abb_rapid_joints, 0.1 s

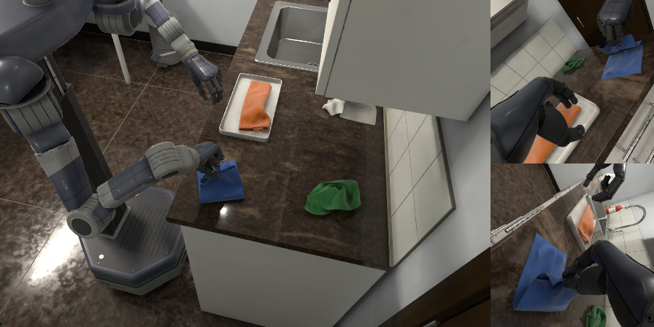R joints 37 33 -41 108 61 -94 -73, 466 -105 985, 45 9 -89, -9 99 5, 0, tips 14 39 126, 24 49 125, 7 52 127, -10 42 58, -21 41 53. L joints 93 73 -105 141 42 -41 31, 376 159 1014, 30 -17 -94, -82 46 -35, 39, tips 15 -20 124, 24 -74 125, 6 -74 125, -10 -40 66, -22 -39 59. Torso joints 604. Base. Camera 658 -655 1761, -11 61 -79, 97 23 3
T_ROB_R: MoveAbsJ [37.0,32.6,-40.7,107.8,60.7,-93.8,-73.0], vmax, fine, tool0;
T_ROB_R: g_MoveTo 0.0;
T_ROB_R: Set_thumb [13.9,39.0,126.0];
T_ROB_R: Set_index [24.2,49.2,125.3];
T_ROB_R: Set_middle [6.9,51.9,126.6];
T_ROB_R: Set_ring [-9.9,42.4,58.0];
T_ROB_R: Set_little [-21.5,41.1,52.5];
T_ROB_L: MoveAbsJ [93.0,72.9,-105.2,140.8,41.6,-41.2,31.3], vmax, fine, tool0;
T_ROB_L: g_MoveTo 39.1;
T_ROB_L: Set_thumb [14.7,-20.0,124.0];
T_ROB_L: Set_index [23.6,-74.1,125.0];
T_ROB_L: Set_middle [6.2,-74.0,125.3];
T_ROB_L: Set_ring [-9.8,-40.0,66.2];
T_ROB_L: Set_little [-21.8,-38.6,59.2];
Set_torso [604.0];
Set_base [0.0,0.0,0.0];

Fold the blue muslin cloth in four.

T_ROB_R: MoveAbsJ [37.0,32.2,-41.0,108.2,60.1,-93.5,-73.2], vmax, fine, tool0;
T_ROB_R: Set_thumb [15.6,51.4,122.5];
T_ROB_R: Set_index [23.0,45.9,123.8];
T_ROB_R: Set_middle [6.1,45.8,123.5];
T_ROB_R: Set_little [-21.1,41.1,52.6];
T_ROB_L: g_MoveTo 39.4;
T_ROB_L: Set_thumb [14.8,-20.2,124.0];
T_ROB_L: Set_index [23.5,-73.5,125.0];
T_ROB_L: Set_middle [6.2,-74.1,125.2];
T_ROB_L: Set_ring [-9.5,-40.6,65.8];
T_ROB_L: Set_little [-21.5,-38.5,59.2];
Set_base [-0.1,0.0,0.0];
